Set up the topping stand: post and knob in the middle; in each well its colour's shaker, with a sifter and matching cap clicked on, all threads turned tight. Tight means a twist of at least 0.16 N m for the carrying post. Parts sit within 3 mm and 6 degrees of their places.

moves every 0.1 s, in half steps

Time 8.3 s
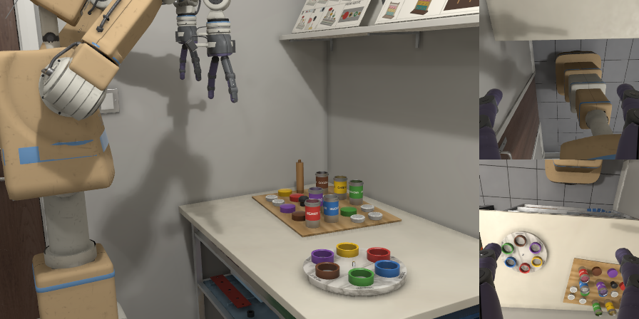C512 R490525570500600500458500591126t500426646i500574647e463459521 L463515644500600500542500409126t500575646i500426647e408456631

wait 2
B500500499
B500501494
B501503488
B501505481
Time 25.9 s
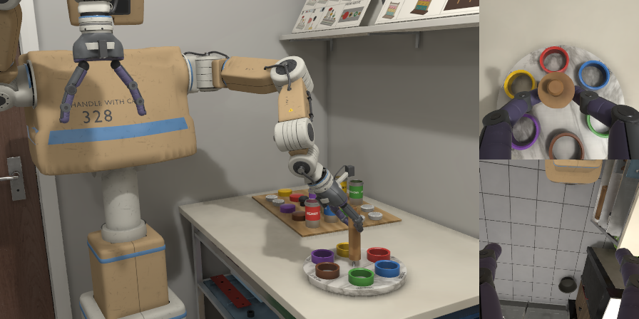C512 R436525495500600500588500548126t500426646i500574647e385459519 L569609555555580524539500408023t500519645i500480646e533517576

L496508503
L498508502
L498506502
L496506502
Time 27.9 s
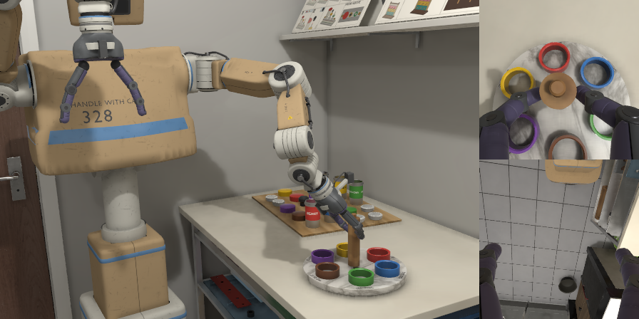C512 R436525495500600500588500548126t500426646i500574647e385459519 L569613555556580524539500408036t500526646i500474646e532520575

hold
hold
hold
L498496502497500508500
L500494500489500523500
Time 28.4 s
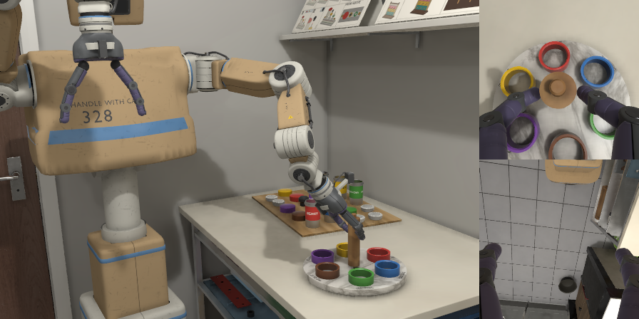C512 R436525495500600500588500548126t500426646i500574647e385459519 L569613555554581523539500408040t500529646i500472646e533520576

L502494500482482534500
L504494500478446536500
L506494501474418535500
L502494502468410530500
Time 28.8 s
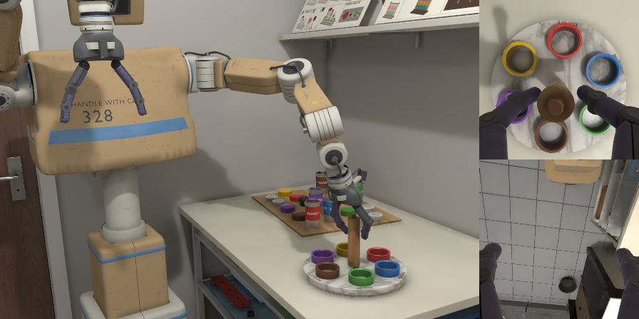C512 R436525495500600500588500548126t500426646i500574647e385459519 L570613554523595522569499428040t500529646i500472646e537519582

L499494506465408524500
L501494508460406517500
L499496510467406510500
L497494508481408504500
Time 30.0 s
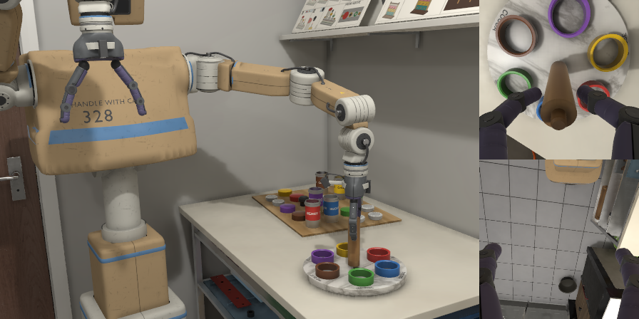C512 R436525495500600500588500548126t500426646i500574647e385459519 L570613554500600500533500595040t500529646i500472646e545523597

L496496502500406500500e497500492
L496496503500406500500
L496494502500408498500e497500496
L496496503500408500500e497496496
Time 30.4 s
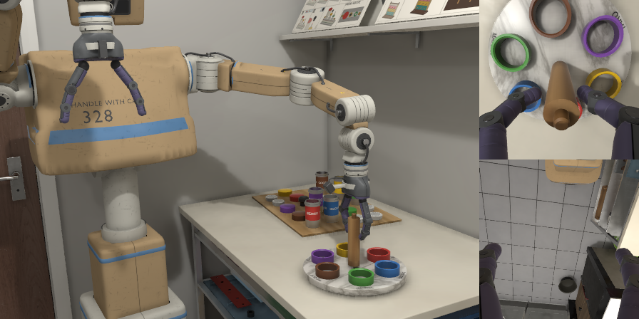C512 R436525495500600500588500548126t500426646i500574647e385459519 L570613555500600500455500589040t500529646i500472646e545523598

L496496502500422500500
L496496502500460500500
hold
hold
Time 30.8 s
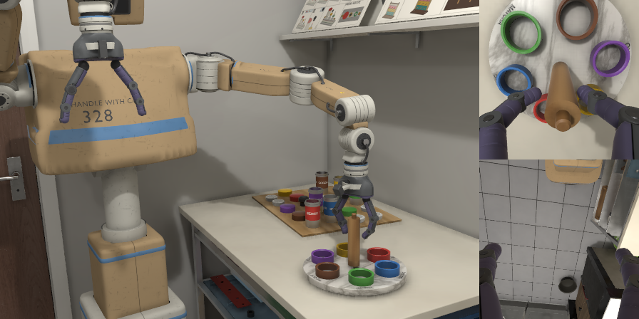C512 R436525495500600500588500548126t500426646i500574647e385459518 L570613554499600500427500568040t500529646i500472646e545523597

hold
hold
hold
L494496503
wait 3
Lt500496500i500505500
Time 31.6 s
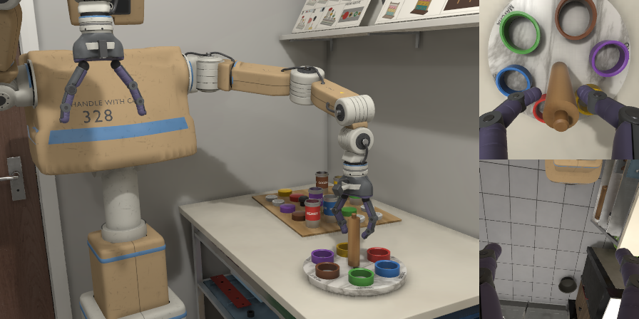C512 R436525495500600500588500548126t500426646i500574647e385459518 L570613555499600500427500569040t500529646i500472646e545523598

L496496502500504500500
L496496502500526500500t500496500
L496498502500556498500t500496500i500504500
L496498502500586498500t500496500i500504500
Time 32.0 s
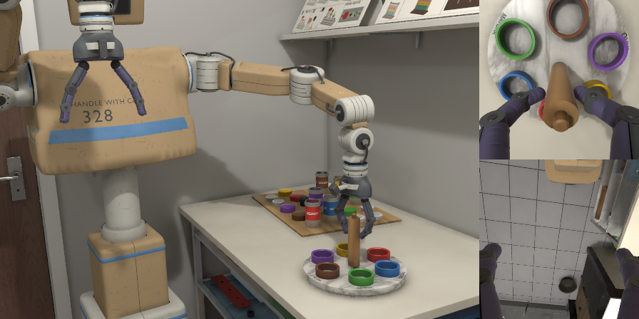C512 R436525495500600500588500548126t500426646i500574647e385459518 L570613555500600500443500582030t500524646i500477646e545522598

L496496502498606500500t500496500i500504500
L494496501500614500500t500502500i500505500e499482488
L496496502500616500500t500495499i500508498
L496496502500616500500t500484494i500524490
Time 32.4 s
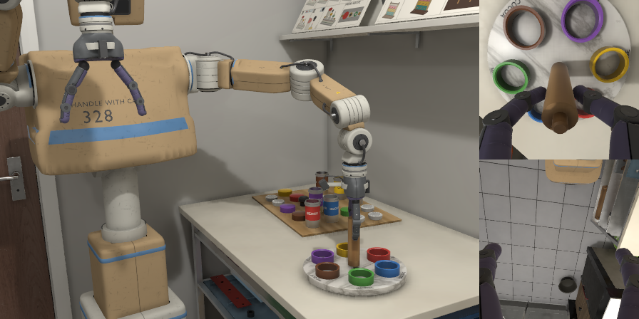C512 R436525495500600500588500548126t500426646i500574647e385459519 L570613554500600500522500598027t500523646i500480647e546519597

L496496503500618500500t500473488i500537480
L496496503500616500500t500471486i500540476
L496496503500616500500i500541476
L496496503500616500500
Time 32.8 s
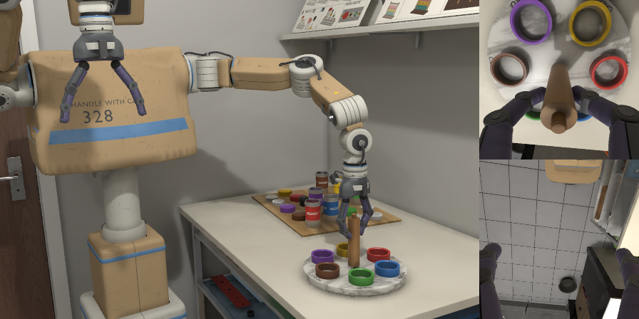C512 R436525495500600500588500548126t500426646i500574647e385459519 L569613554499600500590501544023t500520645i500481646e545516596

L498494504500616498500e499502492
L498494504500616498500
L498496504500614500500e497504490
L498496504500618500500
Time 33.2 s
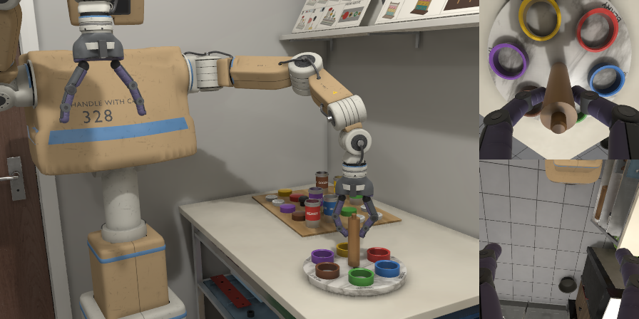C512 R436525495500600500588500548126t500426646i500574647e385459519 L569614554499600500592501460023t500520645i500480646e545515596

L498494504500618498500e499502494
L500496504500618498500
L500496504500618500500e497508494
L500494502500616500500
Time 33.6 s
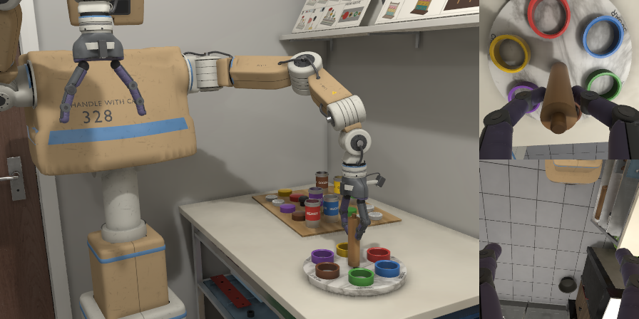C512 R436525495500600500588500548126t500426646i500574647e385459519 L569614555499600500526501403023t500520645i500481646e545515596

L500496502498614500500e498504496
L500496502498614498500e500504498
L500494502498618498500e500504498
L500494500500614500500
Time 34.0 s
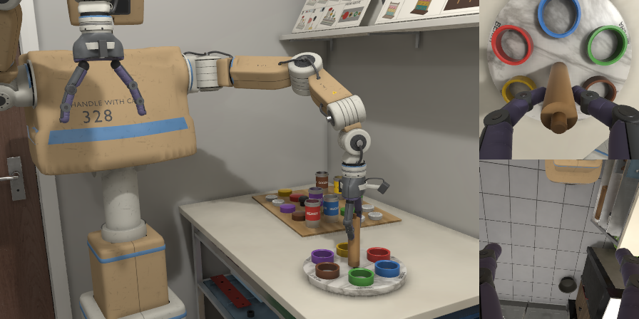C512 R436525495500600500588500548126t500426646i500574647e385459519 L569614555500600500442500418023t500520645i500481646e545515596

L500496500500604500500
L500494500498566500500
hold
hold
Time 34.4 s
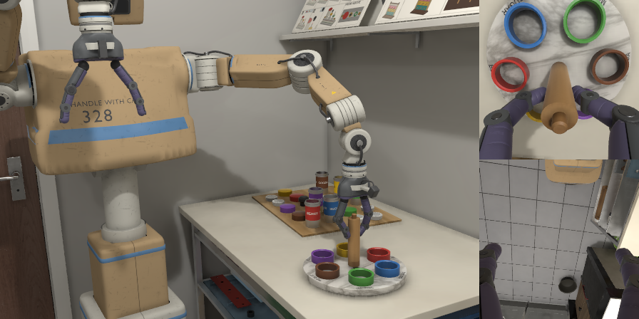C512 R436525495500600500588500548126t500426646i500574647e385459518 L569614555499600500410500456023t500520645i500481646e545514596

hold
L496496502500500500500
hold
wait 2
L498496500500496500500t500476489i500536480
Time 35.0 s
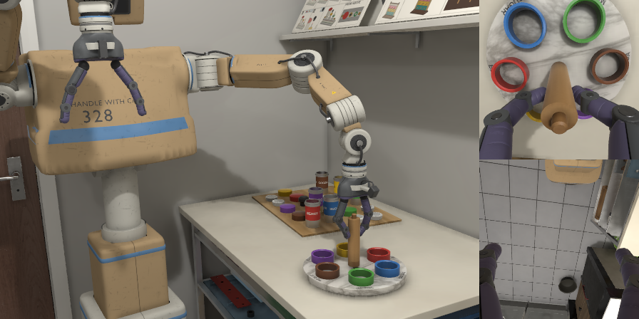C512 R436525495500600500588500548126t500426646i500574647e385459518 L569614555499600500410500456023t500520645i500481646e545514596

L498494498500488498500t500490496i500517494
L498494498500470498500t500501500i500499500
L498496500498448500500t500503500i500497500
L498496500498418500500t500504500i500495500
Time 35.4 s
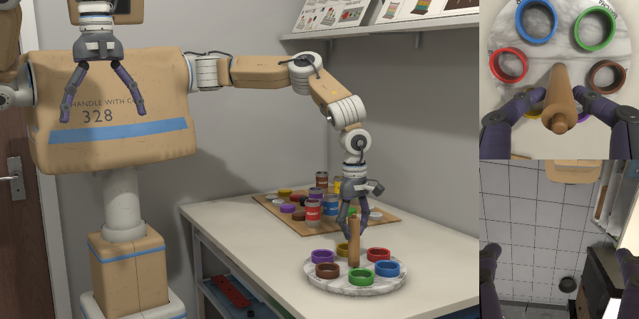C512 R436525495500600500588500548126t500426646i500574647e385459518 L569613555500600500427500431029t500523645i500478647e545515596

L498496500500396500500t500505500i500494500
L496496502500386500500
L496496503500384498500i500497500
L496496503500384498500t500501501
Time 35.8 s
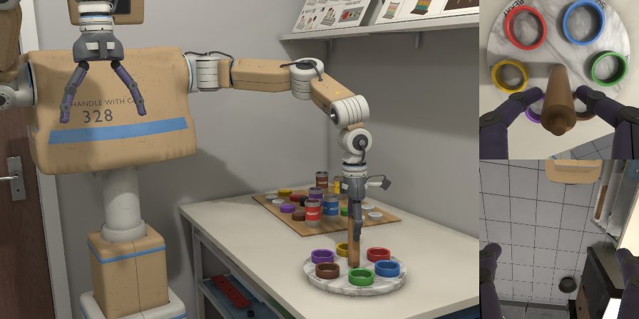C512 R436525495500600500588500548126t500426646i500574647e385459518 L570613554500600500494500400037t500527645i500473647e546518597

L496496502500384500500
L496496502500384500500
L496496502500384500500
L496496502500384500500
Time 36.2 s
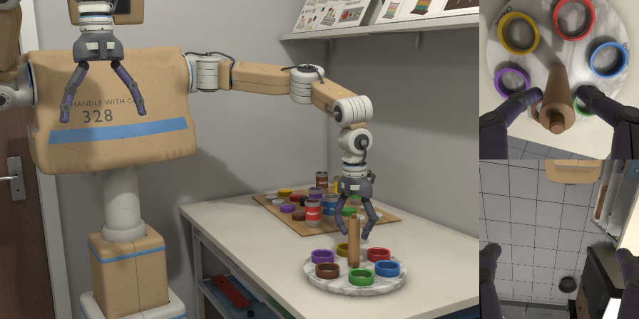C512 R436525495500600500588500548126t500426646i500574647e385459518 L570613554500600500580500440038t500528646i500473647e546522598

L496498503500384500500e497506490
L496498503500384500500
L496494502500384500500e495502491
L496496502500386500500
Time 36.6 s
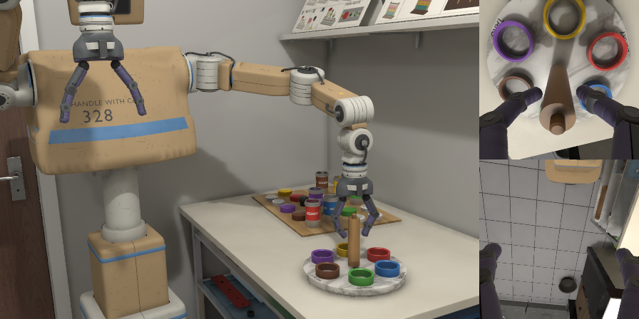C512 R436525495500600500588500548126t500426646i500574647e385459518 L569613555500600500599500512038t500528646i500473647e545523598

L496496502500384500500e495502493
L494496503500382500500
L496494502500384500500e497498492
L496496502500386500500
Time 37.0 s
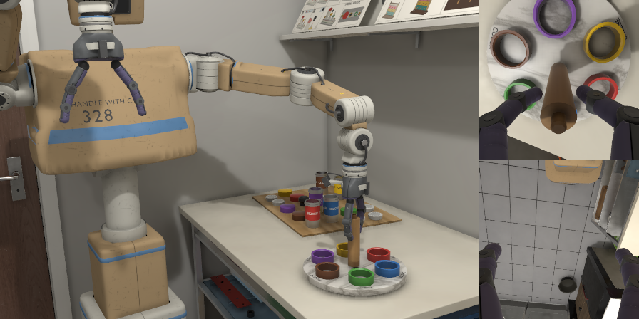C512 R436525495500600500588500548126t500426646i500574647e385459518 L570613555500600500545500589038t500528646i500473647e545523598

L496496502500382500500e497498492
L496498503500382500500
L496496502500386500500e497500492
L496496503500386500500
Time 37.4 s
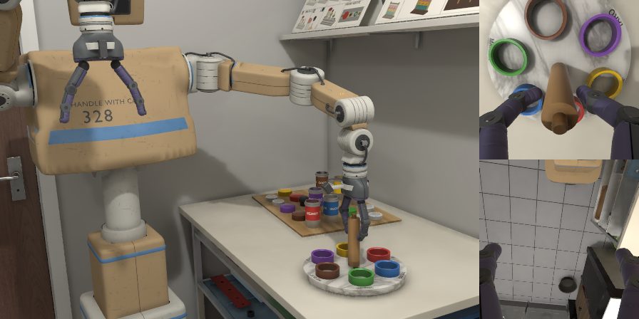C512 R436525495500600500588500548126t500426646i500574647e385459518 L569613555500600500460500592038t500528646i500473647e545523598

L496494502500386498500e497502494
L496496503500384498500e499500492
L496496502500398500500
L496496502498436500500
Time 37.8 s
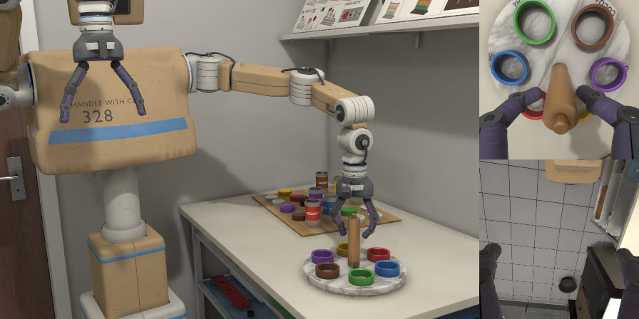C512 R436525495500600500588500548126t500426646i500574647e385459518 L569613555500600500407500536038t500528646i500473647e545523598

L496496502500478500500
L496496503500496500500
L496496502
Lt500494500i500505500
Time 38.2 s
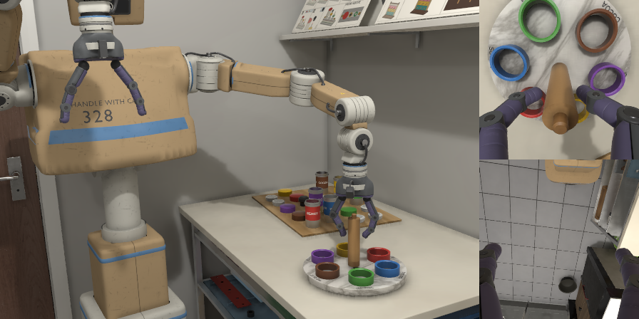C512 R436525495500600500588500548126t500426646i500574647e385459518 L569613555500600500405500532038t500528646i500473647e545524598

hold
L496496502500506500500t500494500i500505500
L496496502500528500500t500499500i500505500
L496496502500556498500i500505500
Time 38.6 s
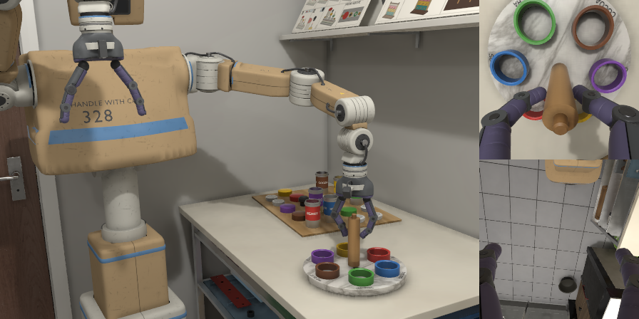C512 R436525495500600500588500548126t500426646i500574647e385459518 L569613554500600500411500545028t500523647i500479647e545524598

L496496503500586498500i500505500
L498496504500606500500t500492497i500508497
L496496502500612502500t500481493i500524490e495482487
L494496501500616500500t500471486i500537479
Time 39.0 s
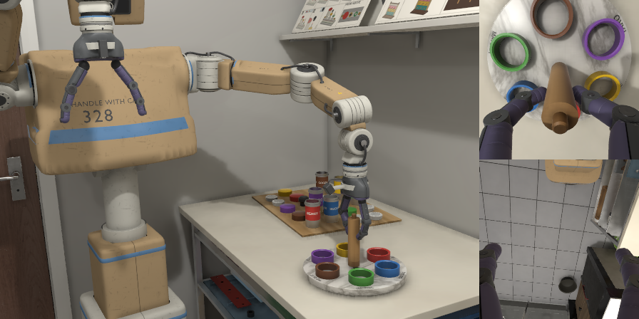C512 R436525495500600500588500548126t500426646i500574647e385459518 L570614555500600500460500592025t500521646i500480646e546521598

L496496502500616500500t500470485i500540476
L496496502500616500500i500541476
L496494502500616500500
L496494502500616500500t500471486
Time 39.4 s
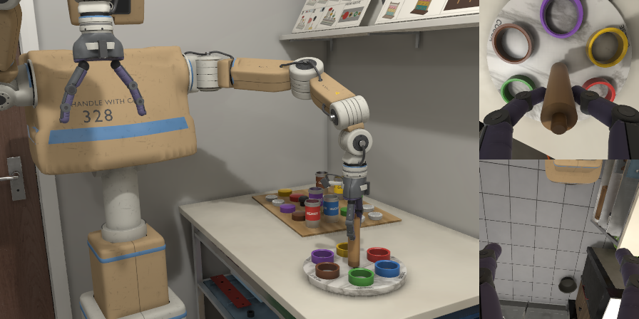C512 R436525495500600500588500548126t500426646i500574647e385459518 L569614554500600500554500584023t500520645i500481646e546518597

L496494502500616500500
L496494503500618500500
L496494503500616500500
L496494503500618500500e497504492
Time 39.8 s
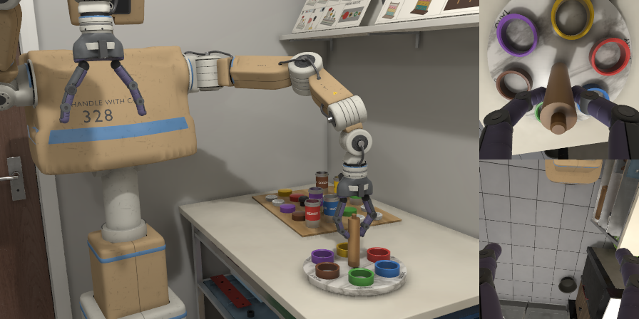C512 R436525495500600500588500548126t500426646i500574647e385459518 L569614554499600500599501512023t500520645i500481646e545515596

L498494504500618498500
L498494504500618498500e497502494
L498494504500616500500e497506492
L498494504500614500500
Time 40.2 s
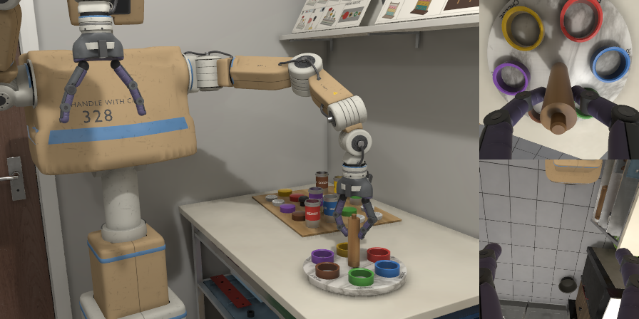C512 R436525495500600500588500548126t500426646i500574647e385459518 L569614554499600500573501431023t500520645i500481646e545516596

L498494504500616500500e497506494
L498494502500618500500
L500494502498616500500e499502494
L500494502498616498500
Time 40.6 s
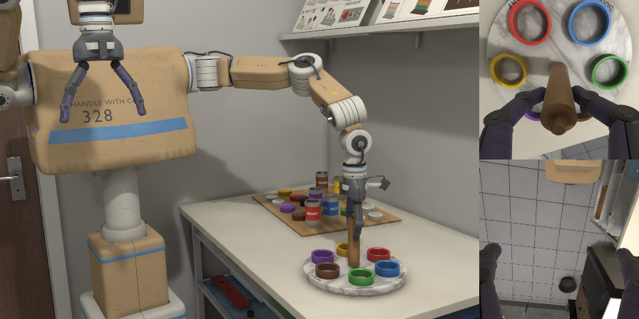C512 R436525495500600500588500548126t500426646i500574647e385459518 L569614555499600500492500400023t500520645i500481646e545515596

L500494502500616498500e497502494
L500494502500614500500
L500494502500610500500
L498494500498600500500
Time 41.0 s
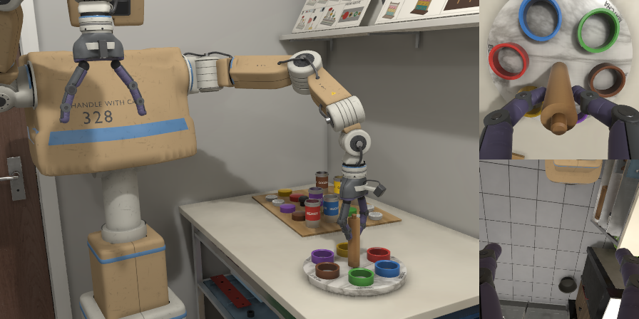C512 R436525495500600500588500548126t500426646i500574647e386459519 L569614555500600501420500439023t500520645i500481646e545514595

L498494500498566500500
hold
hold
hold
L498494500500496500500t500485494i500523490
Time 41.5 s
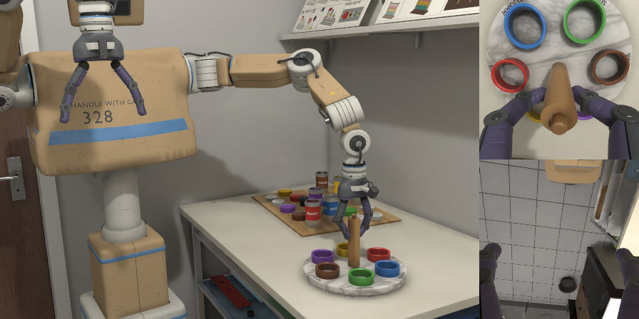C512 R436525495500600500588500548126t500426646i500574647e385459519 L569614555500600500410500456023t500520645i500481646e545513595

L498494500500490500500t500501500i500501500
L498494500500470498500t500502500i500498500
L498494500500446498500t500504500i500496500
L498496502500418500500t500505500i500494500
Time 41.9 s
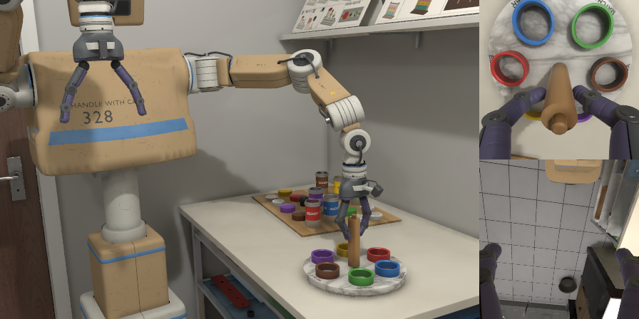C512 R436525495500600500588500548126t500426646i500574647e385459519 L569614555500600501422501438029t500523646i500478647e545514595

L496496502498394500500t500506500i500494500
L496498502500386500500t500503500i500496500
L496496502500384500500
L496496502500386500500
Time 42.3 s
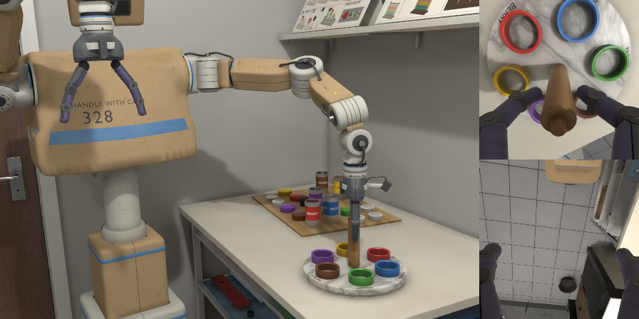C512 R436525495500600500588500548126t500426646i500574647e385459519 L569614554500600500493500400039t500528646i500473647e546517597

L496496503500384500500
L494498503500382500500
L496496502500382500500
L496496502502384500500
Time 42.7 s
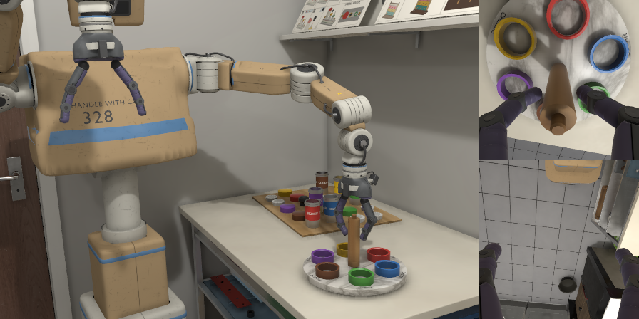C512 R436525495500600500588500548126t500426646i500574647e385459519 L569614555500600500572500431039t500528646i500473647e546521598

L496496502502382500500
L496496502500384500500e495510493
L496496502500386498500e495500495
L496496503500384500500
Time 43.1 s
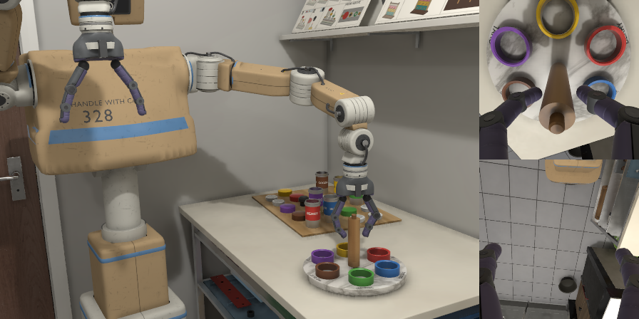C512 R436525495500600500588500548126t500426646i500574647e385459518 L570614555500600500599500512039t500528646i500473647e545523598

L496496502500382500500e497502490
L496498502500384500500
L496496502500384500500e497500494
L496496503500384500500
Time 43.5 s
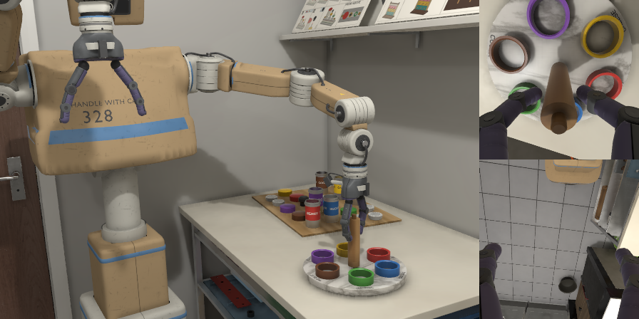C512 R436525495500600500588500548126t500426646i500574647e385459518 L569614554500600500563500577039t500528646i500473647e545523598

L496494502500382498500e497498494
L496496503500382500500
L496496502500382500500e495502493
L496498503500384500500e497502494
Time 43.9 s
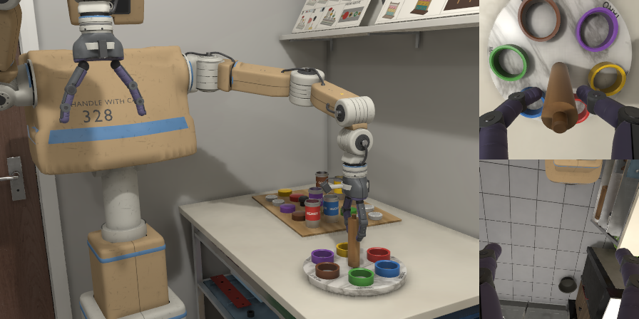C512 R436525495500600500588500548126t500426646i500574647e385459518 L569614555500600500470500595039t500528646i500473647e545524598

L496496502500384500500e497498492
L496496502500386500500
L496496502500396498500e497500492
L496496503500436500500
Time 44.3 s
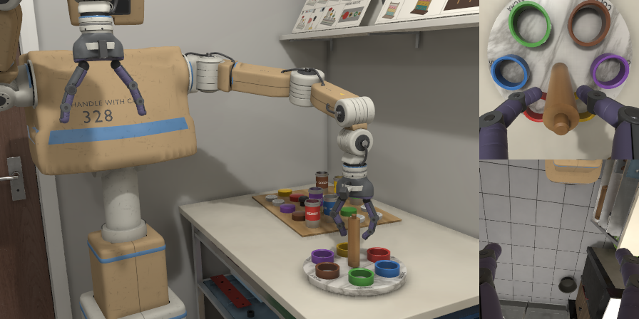C512 R436525495500600500588500548126t500426646i500574647e385459518 L569614555500600500409500542039t500528646i500473647e545524598

L496494502500476500500
L496496502
hold
Lt500496500i500505500
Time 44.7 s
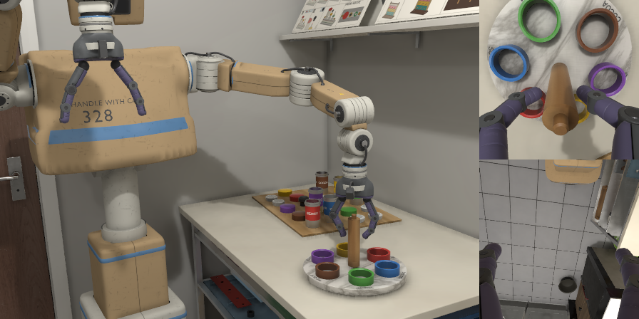C512 R436525495500600500588500548126t500426646i500574647e385459518 L569614555500600500405500532039t500528646i500473647e545523598

hold
Lt500496500i500505500
Lt500496500i500505500
Lt500496500i500505500
Lt500501500i500505500
Lt500495499i500507498
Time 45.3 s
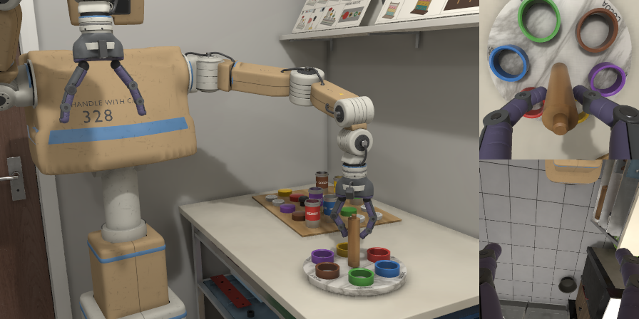C512 R436525495500600500588500548126t500426646i500574647e385459518 L570614555500600500405500532027t500523646i500480647e545523598

Lt500484494i500523490
Lt500473488i500536480
Lt500471485i500540476
L496494502498506500500t500471486
L496494502498528500500
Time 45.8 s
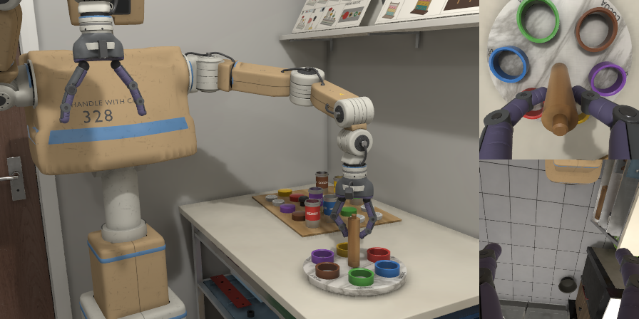C512 R436525495500600500588500548126t500426646i500574647e385459518 L569614555500600500406500534023t500521645i500481646e545523598

L496494502500556500500
L496494502500584500500
L496494502500606500500
L498494502500616500500
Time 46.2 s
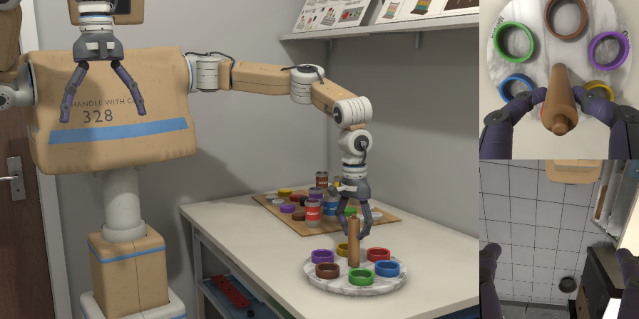C512 R436525495500600500588500548126t500426646i500574647e385459518 L569614554500600500450500586023t500521645i500481646e546522598

L498494504500616500500
L498494504500616500500e495478489
L498494502500618500500
L498494502500618500500
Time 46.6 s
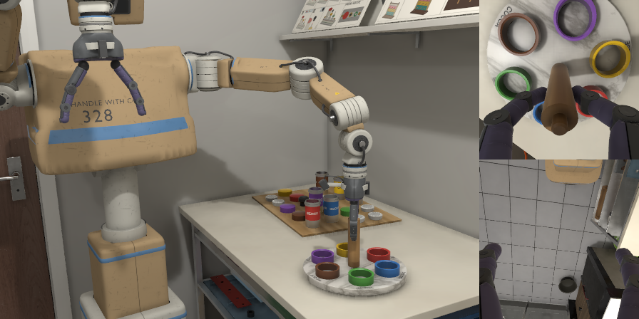C512 R436525495500600500588500548126t500426646i500574647e385459518 L569614555499600500535500594023t500520645i500481646e545518597

L498494502500616498500
L498494502500616498500
L498494502500616500500e495500491
L498494502500614500500
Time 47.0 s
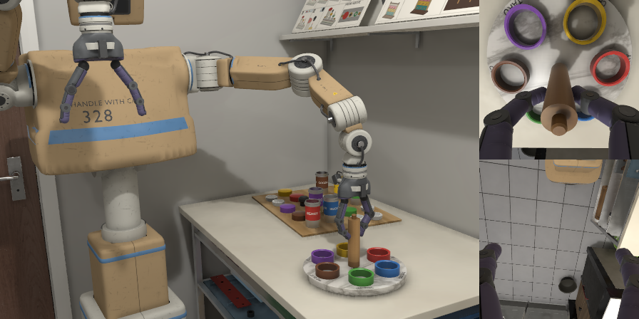C512 R436525495500600500588500548126t500426646i500574647e385459518 L569614555499600500590500544023t500520645i500481646e545516596

L498494502500618500500e495504493
L498494502500616500500
L498494502500616500500e495504491
L498494502500614498500
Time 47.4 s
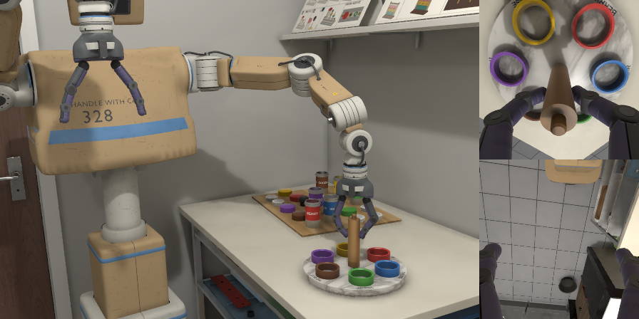C512 R436525495500600500588500548126t500426646i500574647e385459518 L569614555499600501586501449023t500520645i500481646e545516595

L498494502498618498500e500504498
L498494502498618500500
L498494502500616500500e497502492
L498494502500616500500e497508494
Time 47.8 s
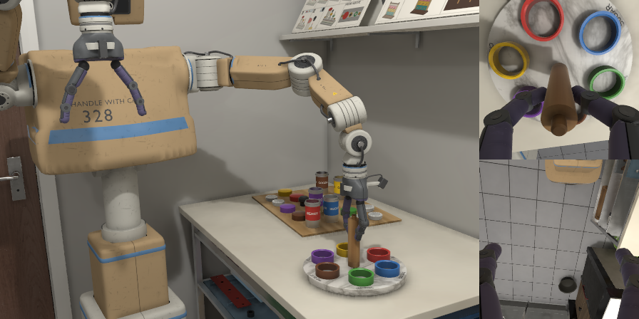C512 R436525495500600500588500548126t500426646i500574647e385459518 L569614555500600501515501401023t500520645i500481646e545515596

L498494502500618500500
L498494502500616500500e495502493
L496494502498616498500
L496494502498614500500
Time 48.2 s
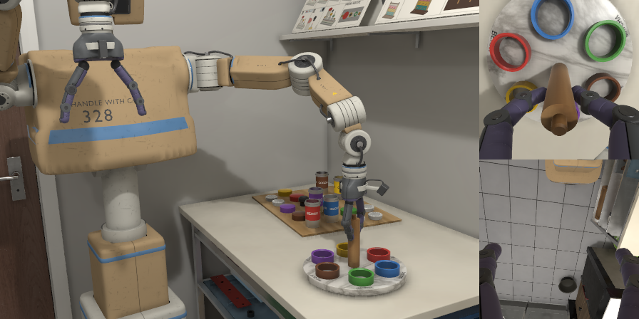C512 R436525495500600500588500548126t500426646i500574647e385459518 L569614555500600500434500425023t500520645i500481646e545515596

L498494502500604500500
L498494502500566500500
L496494502500522500500
hold
